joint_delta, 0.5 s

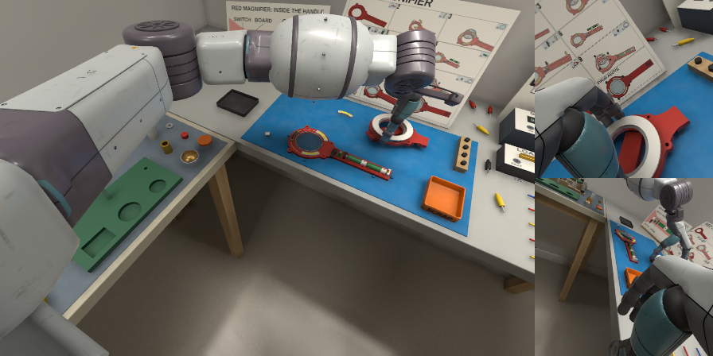R joints 60 91 -43 116 128 -50 -60, 540 -378 68, 1 19 -98, 39 90 18, 38, tips 21 29 153, 30 87 155, 6 87 154. L joints 107 27 -85 94 46 -71 64, 832 -35 42, 2 0 -100, -99 15 -2, 103, tips 22 1 154, 30 -122 155, 5 -121 154. Torso joints 419. Base. Camera 208 34 499, 53 27 -80, 46 -89 0

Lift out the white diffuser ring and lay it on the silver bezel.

Rt500501500i500500500m500500500 L500500500500499500500510t500508499i500494499m500494500 B500500500
